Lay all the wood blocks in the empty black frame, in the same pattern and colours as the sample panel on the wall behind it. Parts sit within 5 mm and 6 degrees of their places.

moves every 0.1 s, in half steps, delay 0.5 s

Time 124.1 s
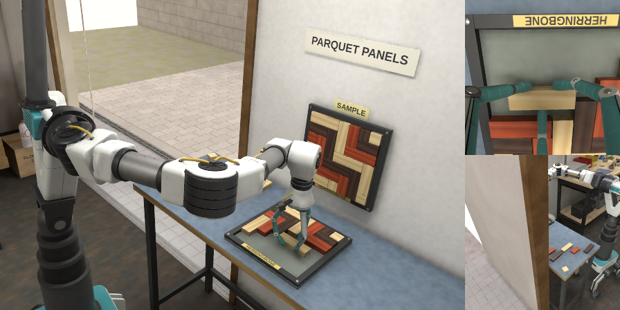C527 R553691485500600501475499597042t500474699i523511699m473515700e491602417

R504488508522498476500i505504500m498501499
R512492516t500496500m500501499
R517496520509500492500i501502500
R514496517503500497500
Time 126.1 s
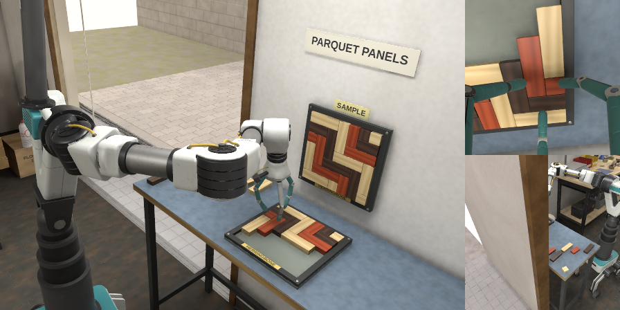C527 R540684523509599509488492599056t500465699i530517699m470518699e500596435

R421496656496518505500e499496655
R424498654496518505500e489502654
R425498652496518505500e478504655
R428504643496516505500e470512648
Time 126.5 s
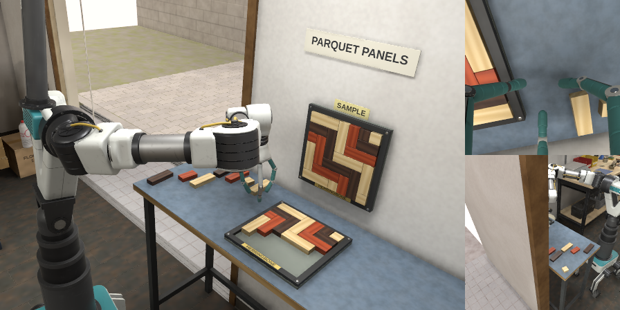C527 R527684549507600506498494600056t500465699i530517699m470518699e505593459

R434510628498516506500e466518634
R450514599498514506500e469522605
R464516566499512504500e476518570
R480510536e486512538
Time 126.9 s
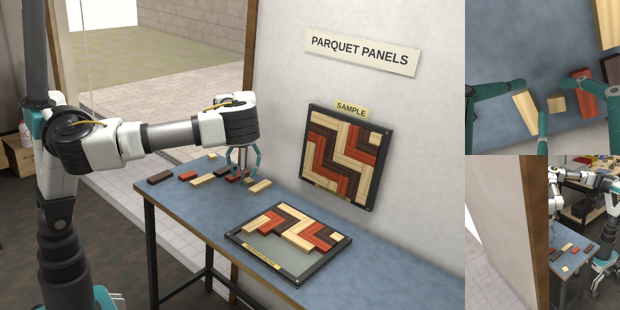C527 R515684575504600503509497600056t500465699i530517699m470518699e503592486

R491504514e495508517
hold
hold
hold
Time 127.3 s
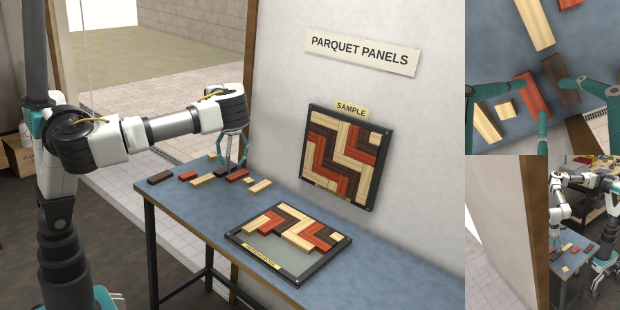C527 R504686595500600500518500598056t500465699i530517699m470518699e498595506

hold
R496514501t500502500i497498500m503498500
R496530501t500504499i494497499m506496499
R496536499t500500501i501500500m500499500
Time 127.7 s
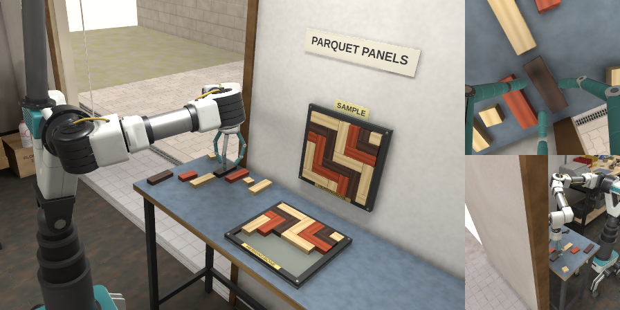C527 R503688598500600500520500598056t500465699i530517699m470518699e497595507

R498528499t500498501m498501501
Ri504502501
hold
hold
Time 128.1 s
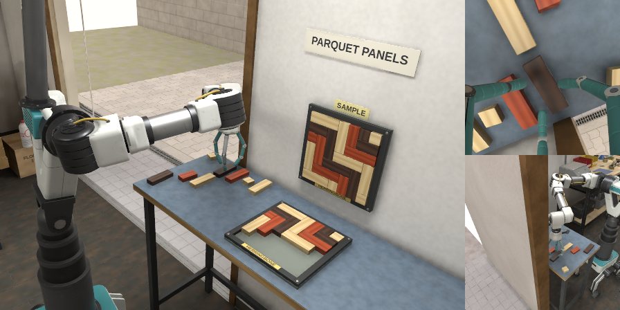C527 R503690598500600500520500598051t500467699i527516699m473516699e497597508

hold
hold
Rt500506500i496498500m505497500
R497498501
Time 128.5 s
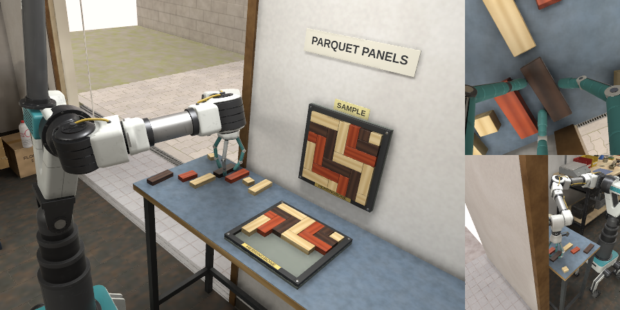C527 R503693598500600500520500598056t500466700i530517699m471517700e498599508

Rt500506500i496498500m505497500
Rt500503500i496498500m503498500
Rt500503499i496498499m504498499
Rt500505498i493496498m507497498
R498486499
R498462499t500504499i492495498m506498498
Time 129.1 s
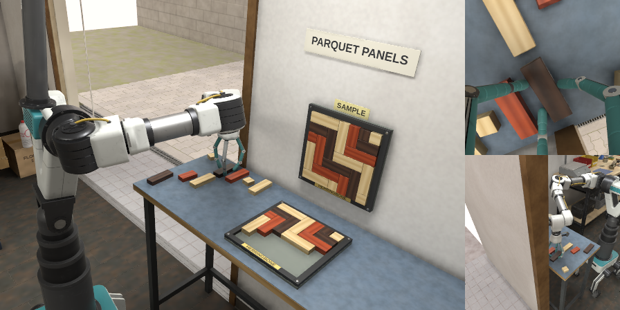C527 R503694598500600500520500598047t500471700i527516700m475514700e498599508

R501442490500504500500i493495498m505500499
R505438470500514500500
R518450436500528500500t500503500e518464436
R534470393500544500500e528466398
R544484361500554500500
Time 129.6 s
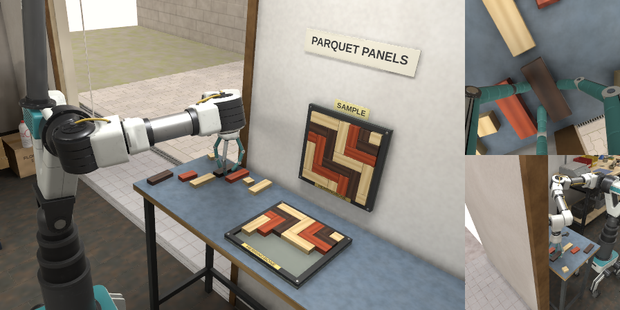C527 R503693598500600500520500598041t500475699i527515699m478511699e498599508

R549494344499560502500
R551498340499562502500m505502499e520492349
R550498342497562501500e510494354
R548498341498562499500i492496498m505498499e501498351
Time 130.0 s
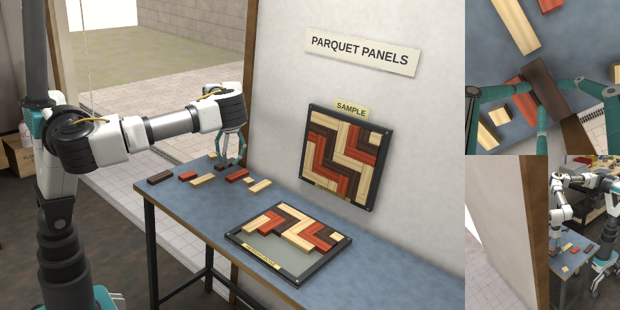C527 R505684592500600501529499596041t500475699i527515699m479511699e500592498

R548496341498562499500e493504357
R549498339498562499500e484510357
R551496340498562499500e476516356
R551500340497562501500e470522363
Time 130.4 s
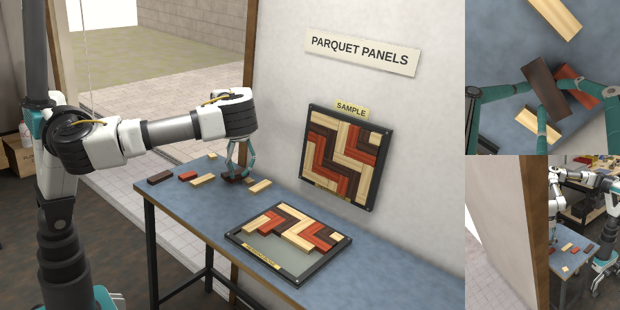C527 R513683569500600501556499583041t500475699i527515699m479512699e504590479

R550498342499562502500e464526369
R548496341500562500500e454526374
R548496341498562499500t500503499i493495498m504501499
R547498345498562499500
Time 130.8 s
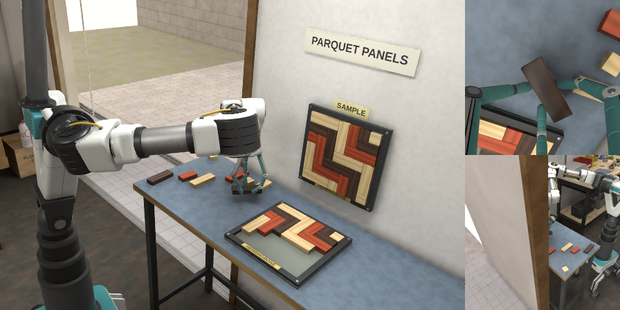C527 R523683539500600501585499553040t500475699i527516699m479510699e502590447

R545500359498562499500
R537506384498556499500
R527510416498546499500
R514512448498532499500
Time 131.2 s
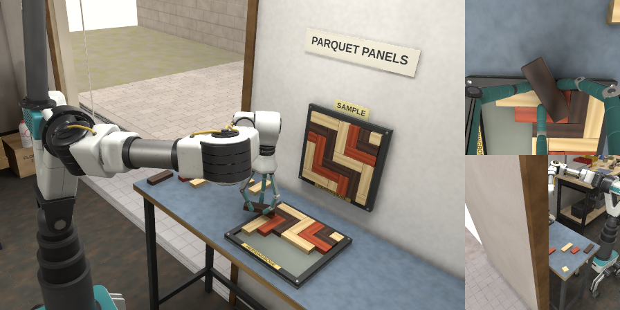C527 R532683512500600501598500520040t500476699i527516699m479510699e495595425

R506506475498518499500
hold
hold
hold
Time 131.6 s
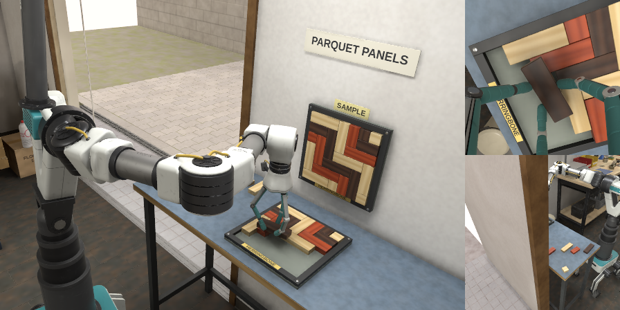C527 R539684489500600501599500485039t500476699i527516699m480511698e488600412

R496506501i492494499m505501500
R494514500
R494522500i492496498m504499499
R493524502
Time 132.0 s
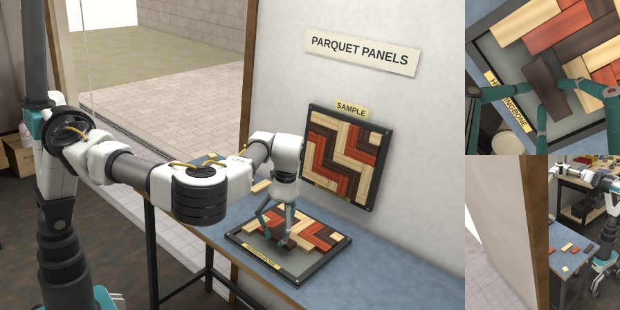C527 R541685484500600500597500474039t500476699i527516699m480511698e487601410

R492520504
R492514506
hold
hold
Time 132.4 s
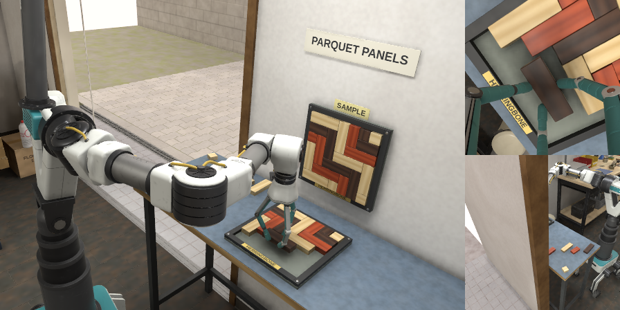C527 R541688484500600500597500474039t500476699i528515700m480511699e487602410

hold
hold
Rt500501500i496497500m502500500
R498500499t500499500i500500501m500500501
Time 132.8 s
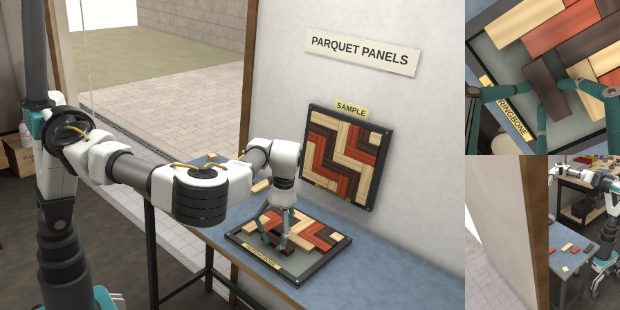C527 R540691485500600500597500474039t500476699i527516699m480510699e487603410

Ri501500500m499501500
R496498499503500499500t500498500i501501499m498501500
R494496498512500489500t500498500i502501499m498502499
R494492498522502478500t500497500i502501500m497502500
R499490504527502475500t500493500i504502500m493505500
R505488510524500476500t500493501i502501500m493505501
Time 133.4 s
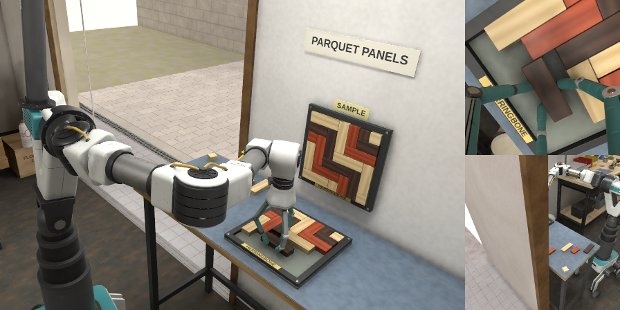C527 R540691485500600500597500474040t500476699i528516700m479510699e487603410

R513492519516500484500i500501500
R517494520t500498500i498499500
R514496517t500499500
R509494511m500501500
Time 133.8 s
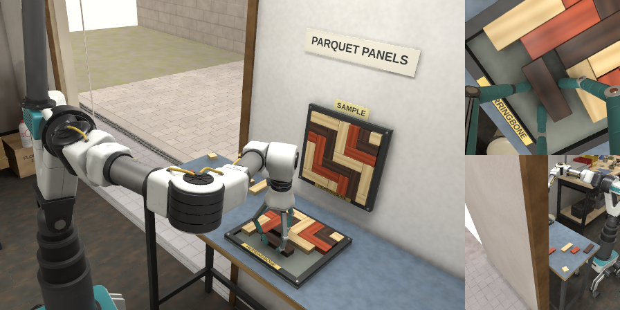C527 R540691485507599507596495474047t500472699i530517700m476512699e481606403

R504482508497500503500
R499468508494500506500e519480519
R495464523492496506500e524474529
R483468547494492505500e530472537
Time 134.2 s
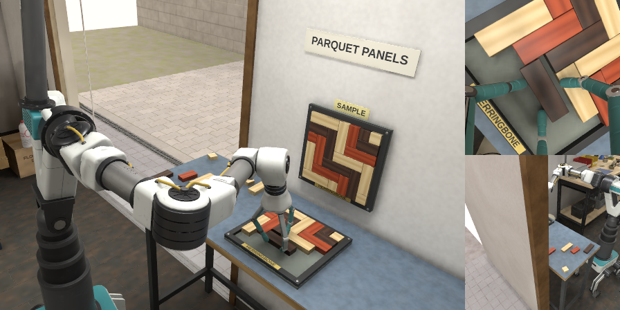C527 R543690488516598516596489473057t500466699i531518700m470516700e480607402

R470480589493486502500e546466561
R460488628493482502500e560460590
R451494654493478502500e570456617
R446496663492478504500e568456631
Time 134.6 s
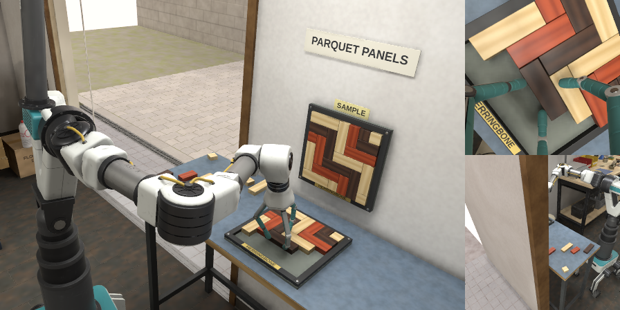C527 R544687489514598514596490473057t500465700i530518700m470517700e482605405

R446496665492478504500e562460641
R446498665494478505500e554464649
R446500665495478503500
R446496665495478503500
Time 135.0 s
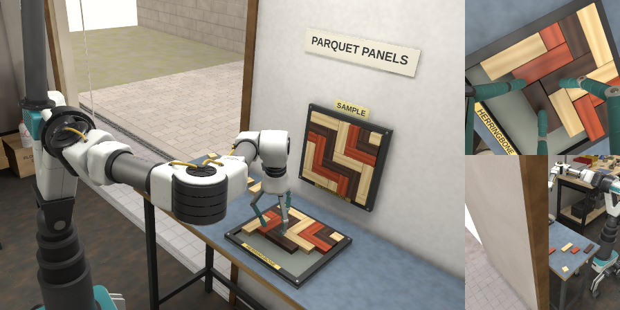C527 R540684504511599511598491481057t500465700i530518700m470517700e492598418

R446496665494478505500
R446496665494478505500e513494664
R446498665494478505500e501498668
R446498663494478505500e489502667
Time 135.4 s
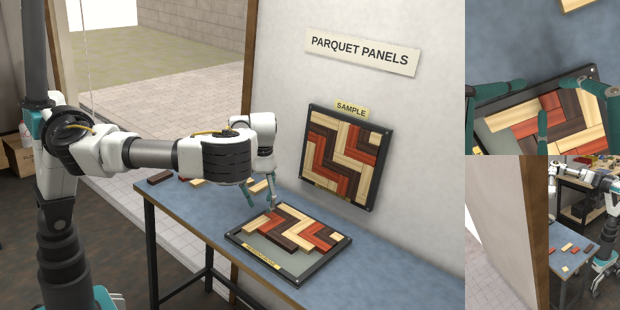C527 R531684532508599507600493495057t500465700i530518700m470517700e501591443

R450504652494476505500e481514660
R455510637496478505500e476526641
R465514604497482503500e476526608
R475516572497486503500
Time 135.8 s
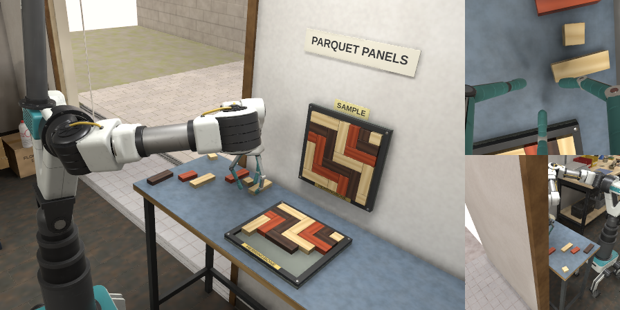C527 R522684559504600504600495508057t500465700i530518700m470517700e504589472

R484510537
R493506517500496500500
hold
R498498499
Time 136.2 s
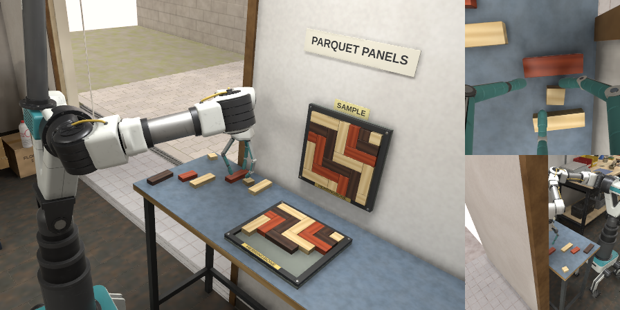C527 R514686584501600501598499521057t500465700i530518700m470517700e501592497

hold
hold
hold
R497514501
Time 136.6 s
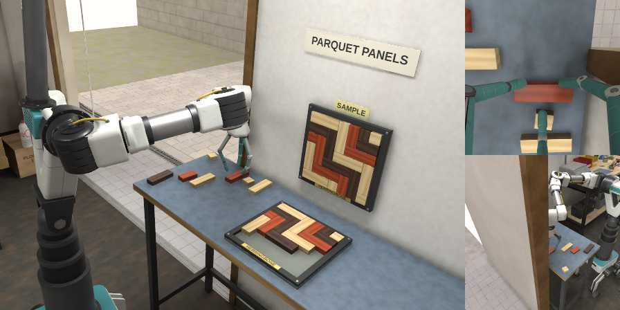C527 R512688591500600500597500525057t500465700i530518700m470517700e499593502

R497528501
R497534501
R499526502
R497514501
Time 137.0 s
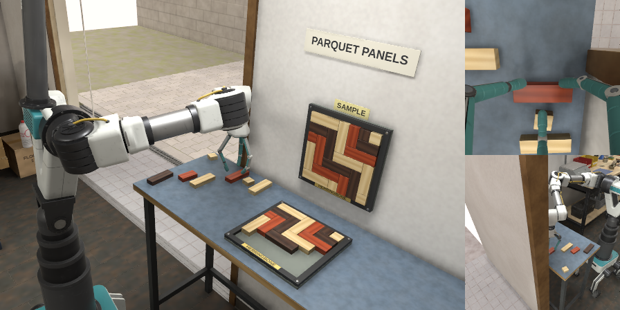C527 R512688591500600500597500525057t500465700i530518700m470517700e499593502

hold
hold
hold
R498498499
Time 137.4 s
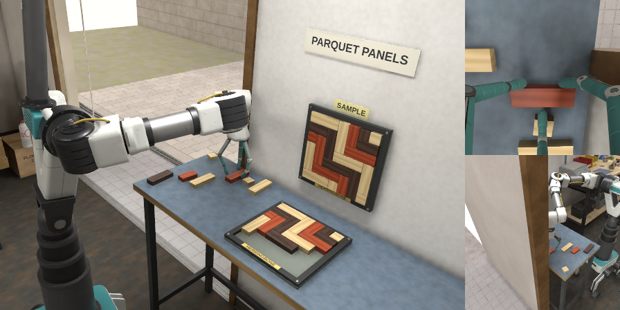C527 R512693591500600500597500525057t500465700i530518700m470517700e499596503

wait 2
Rt500503500i498498500m502499500
Rt500505500i496497500m504498500
Rt500505500i496498500m504498500
Rt500505500i495498500m504497500
Rt500501500i498499500m502499500
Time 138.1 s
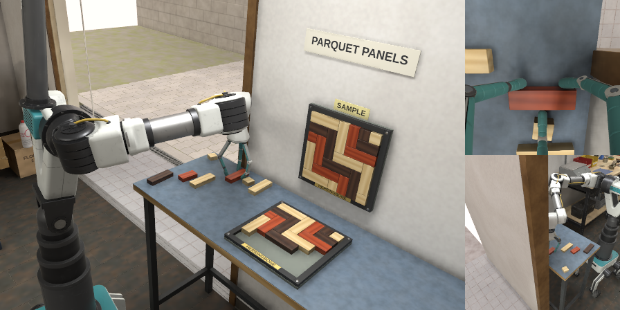C527 R512694591500600500597500525057t500465700i530518700m470517700e499597503

Rt500505498i494497498m507496498
R496494499t500504499
R496474499t500505499i494497499m508495498
R497450497500498500500i495499500
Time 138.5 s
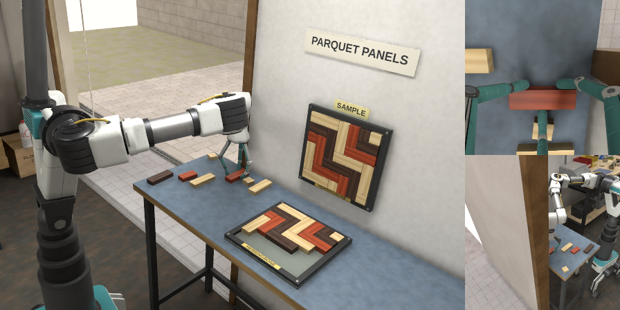C527 R512694591500600500597500525048t500470700i527515700m473516700e499597503

R501438484500490500500i496500500m507495499e502470480
R504442459500480500500i496501499e509470457
R511460420500464500500e520476418
R516478383500452500500e526486384
R519490359500444500500e526494366
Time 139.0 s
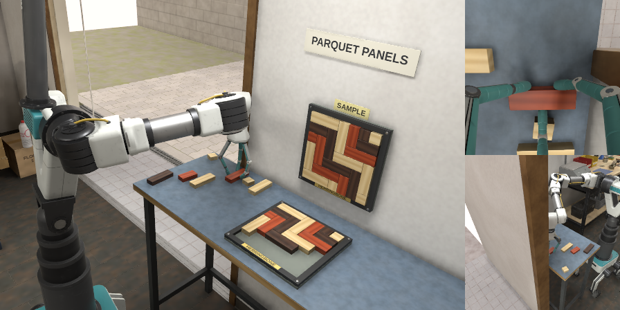C527 R512692591500600500597500525042t500474699i524512699m474515699e500595502

R520496351500442500500t500502500i496502500m507495498e520504357
R520498349497440501500e510506354
R520498349497440501500e502510356
R520498349497440501500t500503499i496498499m508496498e493512357
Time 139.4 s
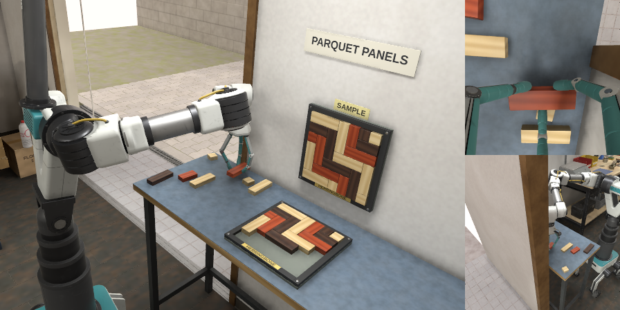C527 R513683583500600500592500538042t500474699i523512699m474515700e502590490

R520498351498440499500e484518357
R520498349498440499500e476522358
R518498350498440499500e468522364
R520496351500442500500e457524363
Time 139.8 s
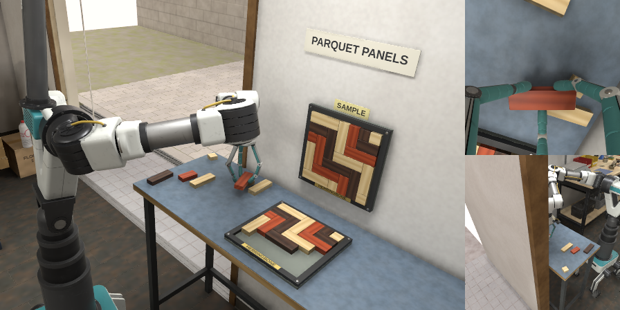C527 R517683558500600501574499567042t500474699i523513699m473515700e505591465

R520496351497442501500e451526369
R520498349497440501500
R520498351498440499500i495501499m507495498
R519500361498440499500
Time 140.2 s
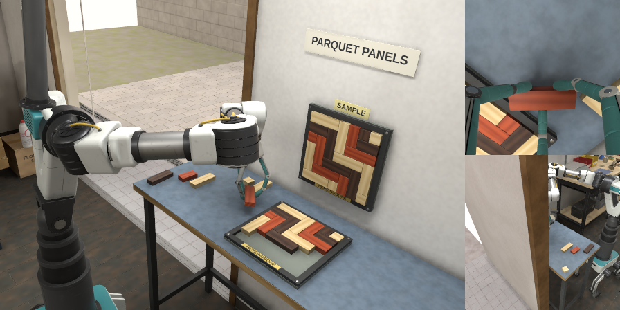C527 R521683532500600500547500588042t500475699i523512699m474515700e501594440

R514502375498442499500
R511508405498450499500
R508512435498460499500
R502510467498474499500
